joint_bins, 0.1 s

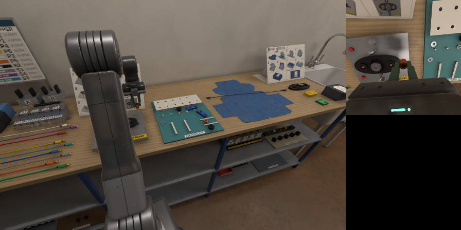R joints 10 40 66 0 74 0, 612 -166 144, 0 -1 -100, -17 -98 1, 20. Torso joints 454. Camera -92 -39 627, 69 -35 -63, -45 -89 0

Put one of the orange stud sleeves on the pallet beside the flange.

119 131 125 128 129 137 21 128
